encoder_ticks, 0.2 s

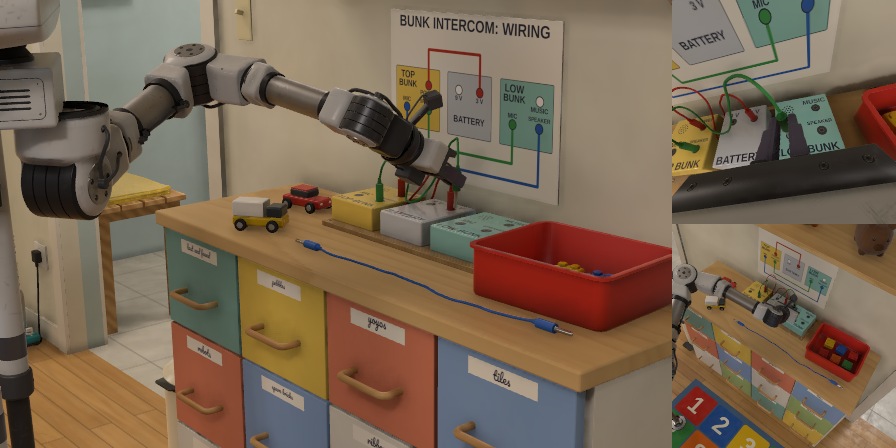R joints -60 108 92 114 133 80 -93, 846 112 135, 72 43 -54, 51 -86 -1, 13. Torso joints 513. Camera 355 -1615 548, 16 95 -26, 98 -17 -2
1364,3274,3093,3350,3558,2956,985,13,513

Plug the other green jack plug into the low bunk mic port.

1354,3252,3124,3357,3627,2917,977,0,513
